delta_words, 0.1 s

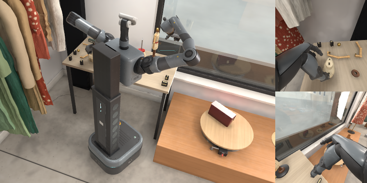R 359 955 1664, -5 86 50, 99 -1 11, 67, tips 17 -10 123, 29 103 124, 6 44 75, -13 40 67. L -333 1302 1912, 4 90 44, 99 -8 7, 45, tips 17 -4 124, 27 -88 125, 6 -44 75, -13 -40 66. Base. Camera 1428, 5 68 73, 100 -8 0

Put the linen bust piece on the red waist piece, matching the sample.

R right 0 close 1t500500500i500500500m500501500r500500500 L left 2 down 7 away 9 cw 1 close 6t500496500i500504500m500500500r500500499 B500500500
